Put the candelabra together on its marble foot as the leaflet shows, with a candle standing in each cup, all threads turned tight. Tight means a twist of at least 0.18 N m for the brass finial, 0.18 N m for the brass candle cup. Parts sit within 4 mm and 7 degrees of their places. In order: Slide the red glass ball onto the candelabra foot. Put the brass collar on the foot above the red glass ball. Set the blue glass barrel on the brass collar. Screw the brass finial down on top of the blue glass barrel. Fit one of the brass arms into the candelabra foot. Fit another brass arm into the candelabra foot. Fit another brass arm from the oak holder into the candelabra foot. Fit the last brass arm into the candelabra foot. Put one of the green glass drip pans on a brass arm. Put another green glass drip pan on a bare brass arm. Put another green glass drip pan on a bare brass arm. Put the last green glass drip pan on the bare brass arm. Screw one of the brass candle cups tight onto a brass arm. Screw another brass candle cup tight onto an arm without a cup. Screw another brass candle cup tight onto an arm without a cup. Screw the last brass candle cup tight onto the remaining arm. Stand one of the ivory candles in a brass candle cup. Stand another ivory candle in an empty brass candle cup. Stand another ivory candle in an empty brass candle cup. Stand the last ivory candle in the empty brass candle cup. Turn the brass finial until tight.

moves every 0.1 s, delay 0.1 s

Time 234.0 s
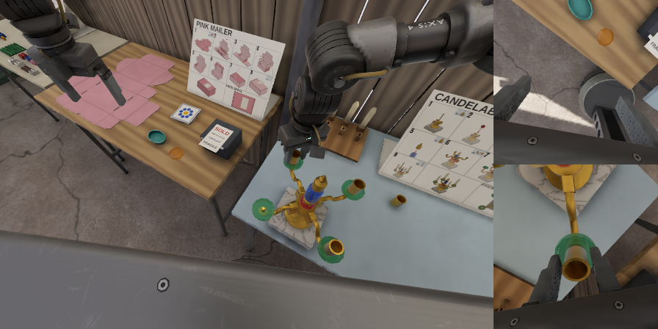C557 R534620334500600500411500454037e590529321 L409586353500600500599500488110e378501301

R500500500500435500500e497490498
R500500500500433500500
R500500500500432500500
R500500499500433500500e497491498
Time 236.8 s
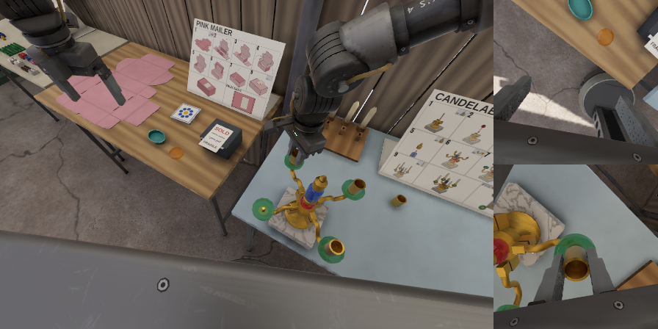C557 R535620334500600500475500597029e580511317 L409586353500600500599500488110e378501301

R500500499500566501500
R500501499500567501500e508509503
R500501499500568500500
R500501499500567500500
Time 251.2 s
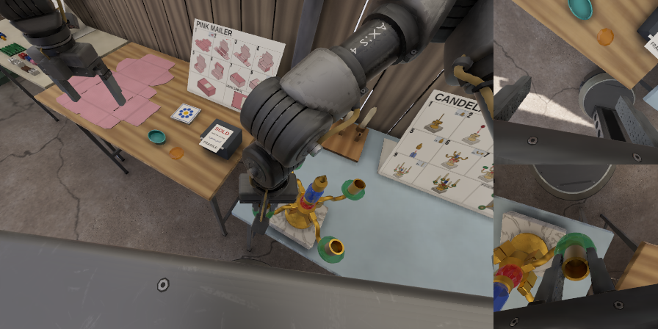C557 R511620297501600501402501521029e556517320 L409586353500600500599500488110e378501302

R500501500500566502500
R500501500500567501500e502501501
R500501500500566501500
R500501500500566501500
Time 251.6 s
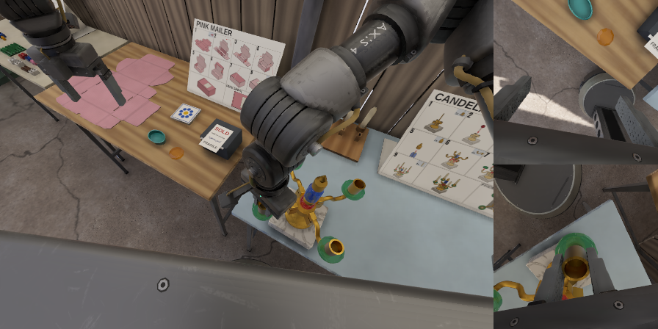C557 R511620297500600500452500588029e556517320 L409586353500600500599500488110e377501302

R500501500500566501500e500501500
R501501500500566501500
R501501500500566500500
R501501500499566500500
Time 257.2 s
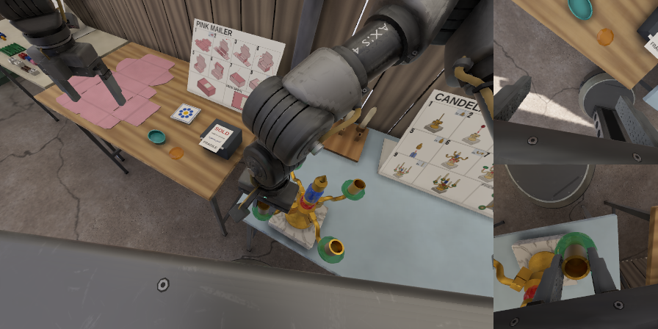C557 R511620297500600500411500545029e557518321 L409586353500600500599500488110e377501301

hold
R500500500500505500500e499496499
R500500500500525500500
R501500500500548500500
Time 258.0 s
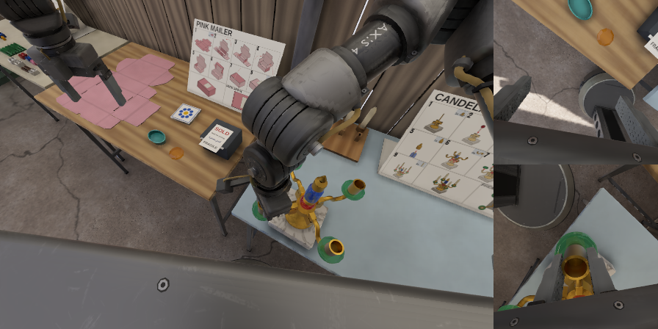C557 R511620297500600500485500599029e557517320 L409586353500600500599500488110e377501301

R500500500500567500500
R500500499500568501500e501500500
R500500499500567501500
R500500499500568501500
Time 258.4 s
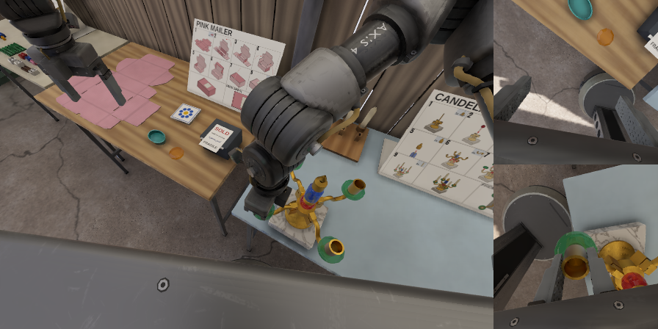C557 R511620297500600501567499574029e557518320 L409586353500600500599500488110e378501301

R500500500500567501500
R500501500500567501500e501499500
R500501500499567501500
R500501500499567501500
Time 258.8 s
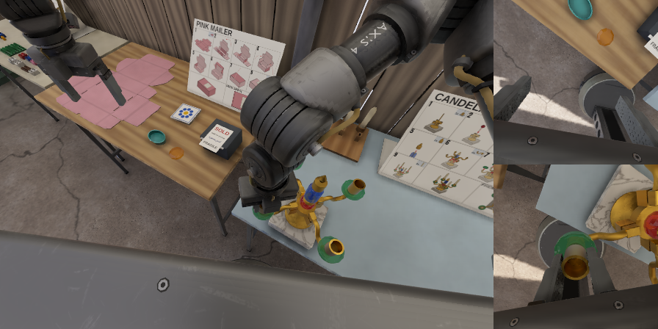C557 R511620297501600501600499496029e556517320 L409586353500600500599500488110e378501302

R500501500500568501500
R500501500500568502500e503502501
R500501499500568502500
R501501499500567501500
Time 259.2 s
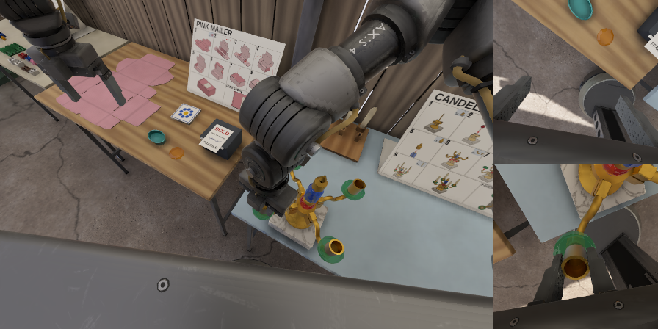C557 R511620297500600501560500420029e557518320 L409586353500600500599500488110e378501302

R501501499500568501500e501501500
R501501500500567501500
R501501500500567501500
R501501500499563501500
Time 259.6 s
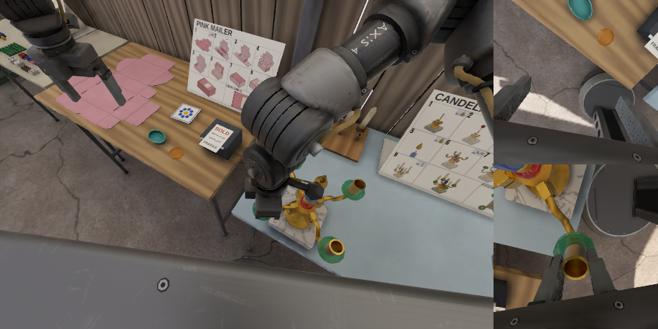C557 R511620297500600501475501403029e557518320 L409586353500600500599500488110e378501302

R501501500499543501500
hold
R501501500500504500500
hold
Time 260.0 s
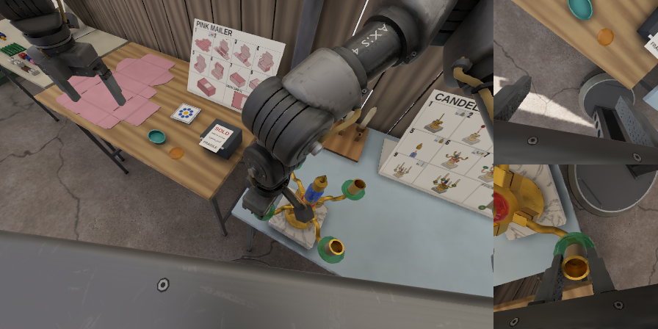C557 R511620297500600500441500419029e557519321 L409586353500600500599500488110e378501302

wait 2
R501501500499499500510
R501501500499499500508
hold
R500500500500500501500
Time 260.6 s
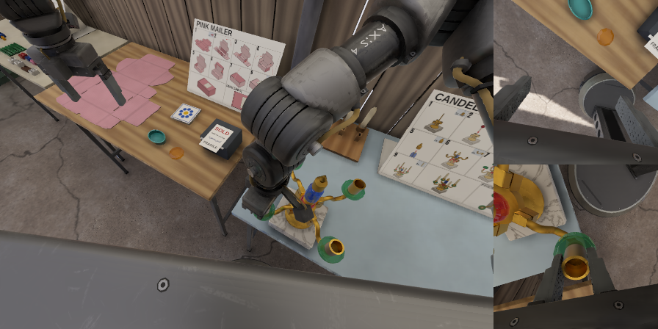C557 R511620297501600500441500419039e557519321 L409586353500600500599500488110e378501302

R500499500500487501500e500496498
R500499500500463500500
R500500500500442500500
R500500500500435500500
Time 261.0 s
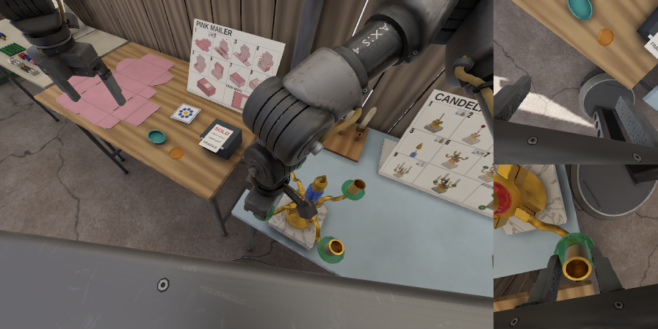C557 R511620297500600500467500406037e557518321 L409586353500600500599500488110e378501302

R500500500500434500500e499499500
R501500500501433500500
R500500500501432500500
R500500500500432500500e500499499
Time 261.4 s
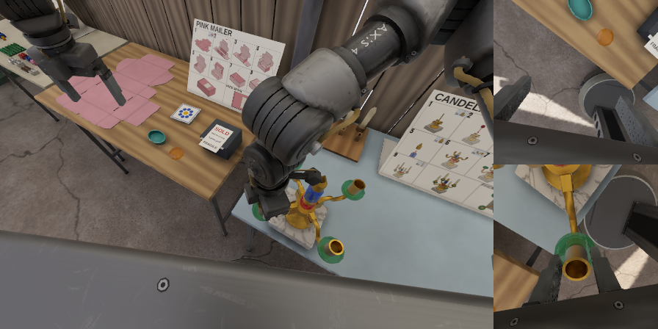C557 R511621297500600500551500414037e557519321 L409586353500600500599500488110e377501301

R500500500500432500500
R500500500500433500500
R500500499500432500500
R500500500500432500500e499499500
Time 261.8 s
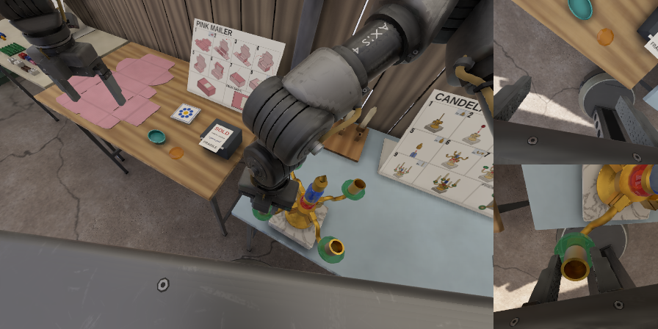C557 R511620297500600500599500485037e557518321 L409586353500600500599500488110e378501301

R501500500500432500500
R500500500500433500500
R500500500500433500500
R500500500500432500500e499498499
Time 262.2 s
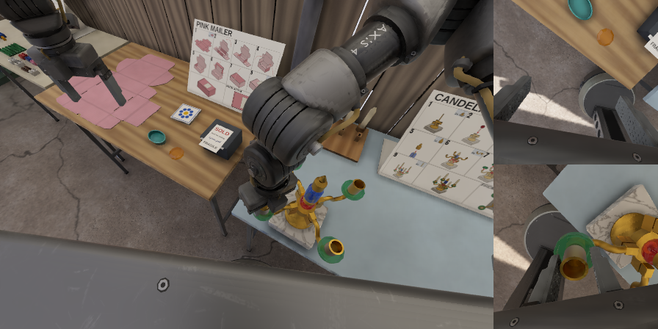C557 R511621297500600500574500567037e557519321 L409586353500600500599500488110e378501302

R501500500500433500500
R500500499500433500500
R500499499500432500500
R500500500500433500500e500499500
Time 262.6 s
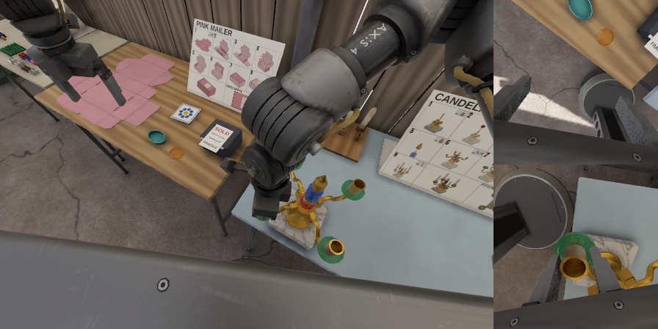C557 R511620297500600500494500600037e557518321 L409586353500600500599500488110e378501302

R501500500500432500500
R500500500500433500500
R500500500500446500463
R500500500500470500500
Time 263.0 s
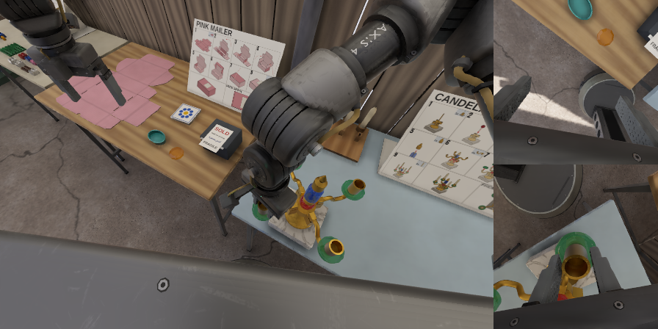C557 R511620297500600500419500559037e557518321 L409586353500600500599500488110e378501301

hold
hold
R500500500500513500500e500497499
R500500500500537500500
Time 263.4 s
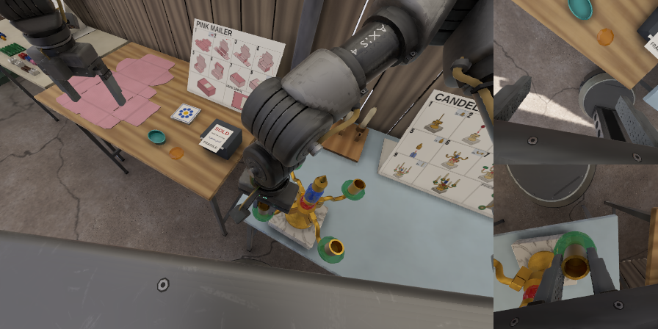C557 R511620297500600500411500546029e557518320 L409586353500600500599500488110e378501301

R500500500500557500500
R500500500500566501500e501500500
R500500500500567501500
R500500500500567501500
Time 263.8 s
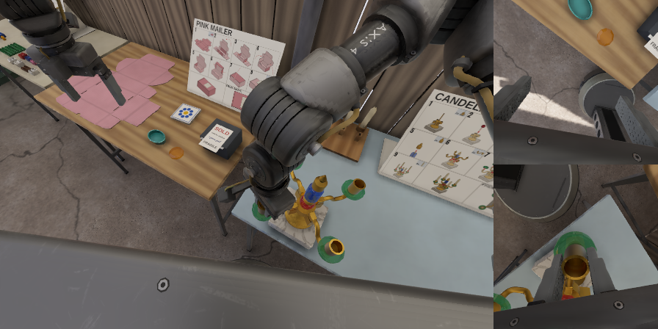C557 R511620297500600500463500593029e557518320 L409586353500600500599500488110e378501301

R500500499500568500500
R500500499500567500500e501499501
R500500500500567501500
R500500500500567501500
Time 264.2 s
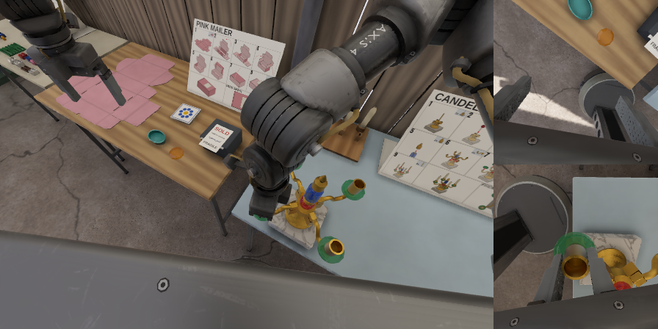C557 R511620297501600501549499587029e557518320 L409586353500600500599500488110e378501301

R500500500500568501500e502500500
R500501500499568501500
R500501500500568501500
R500501499500568501500e502501501
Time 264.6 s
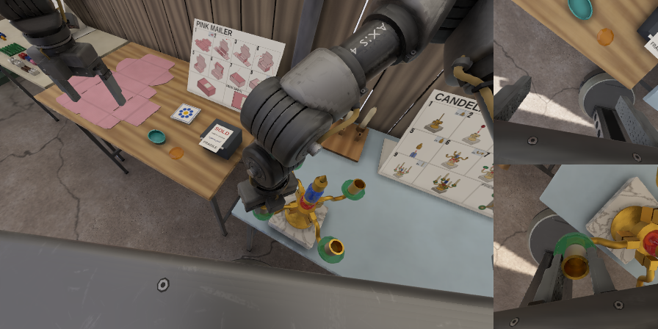C557 R511620297501600501599499517029e557518320 L409586353500600500599500488110e378501302

R500501499500567501500
R500501499499568502500
R500501499499567502500e504502501
R501501500500568502500
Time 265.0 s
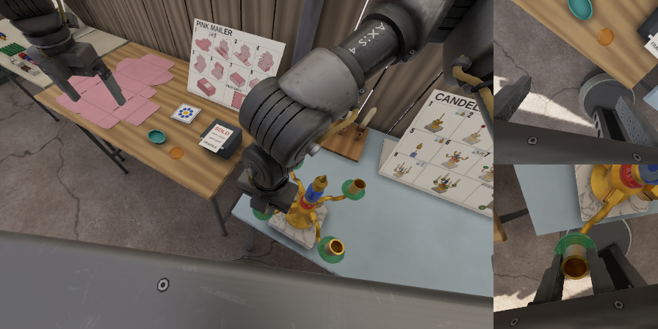C557 R511620297501600501576500435029e557518320 L409586353500600500599500488110e378501302

R501501500500568501500
R501501500500567500500
R501501500499568500500e502501501
R501501500500567501500
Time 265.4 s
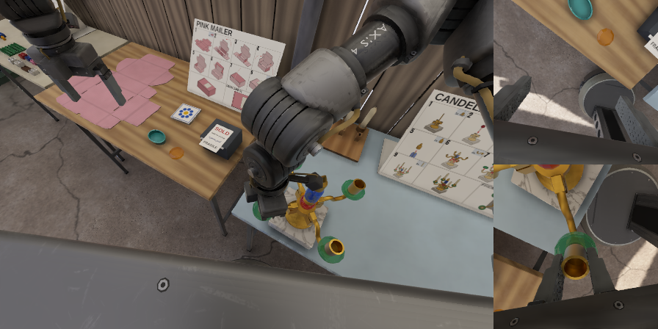C557 R511620297501600501497501400029e557518321 L409586353500600500599500488110e378501302

R501501500500554501500
R501501499500531501500
hold
hold
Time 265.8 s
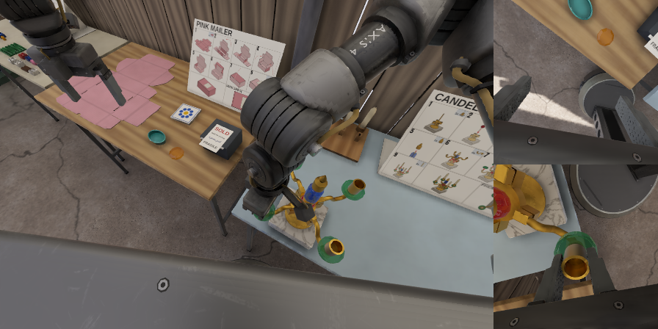C557 R511620297500600501441501419029e557519321 L409586353500600500599500488110e378501302

hold
R500501500499500500510
R500501500499500500508
hold
R501501500500499501500
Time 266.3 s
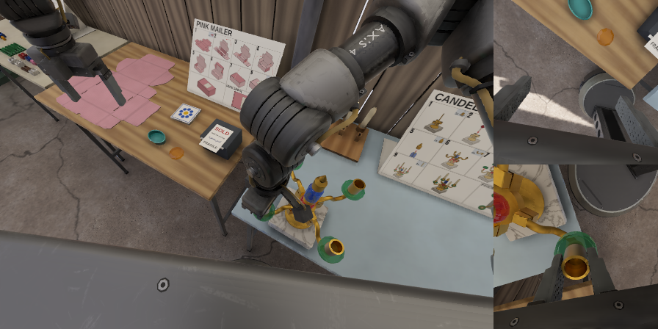C557 R511621297501600500440500420039e557519321 L409586353500600500599500488110e378501302

R501500500500486501500
R500500500500463500500e499498499
R500499500500443500500
R500500500500434500500
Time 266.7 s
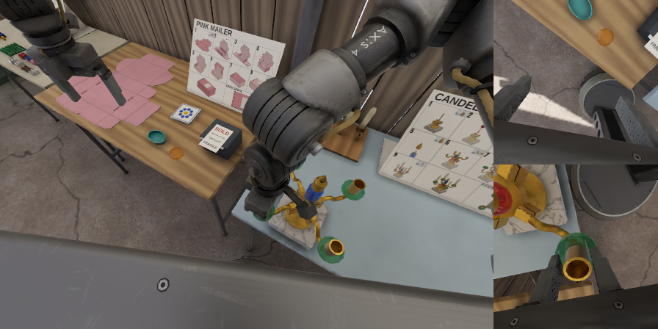C557 R511621297500600500466500406037e557518321 L409586353500600500599500488110e377501301

R500500500500432500500e500499500
R500500500500433500500
R500500500500433500500
R500500499500433500500
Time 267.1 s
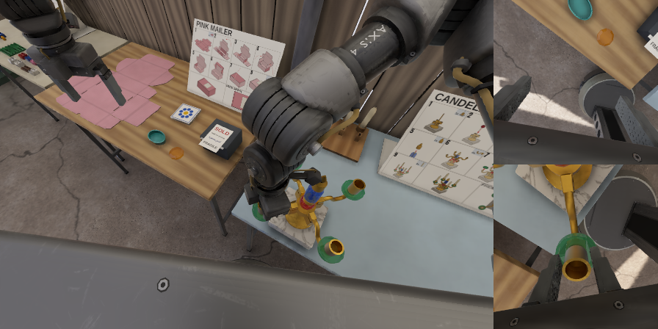C557 R511621297500600500551500414037e557519321 L409586353500600500599500488110e377501301

R500500500500432500500e499498499
R500500500500433500500
R500500500500433500500
R500500499500433500500
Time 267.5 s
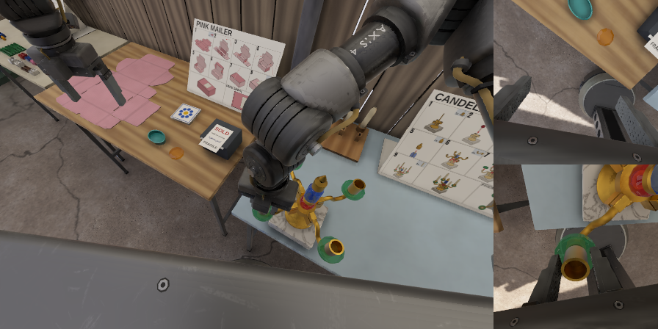C557 R511621297500600500599500486037e557518321 L409586353500600500599500488110e378501301

R501499500500433500500e501499500
R501500500500433500500
R500500500500433500500
R500500499500433500500e500499500
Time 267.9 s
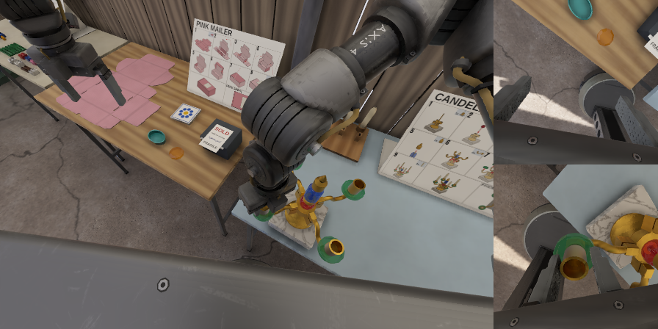C557 R511621297500600500574500568037e557519321 L409586353500600500599500488110e377501301

R500500500500433501500
R500500500500433500500e500497499
R500500500500433500500
R500499500500433500500
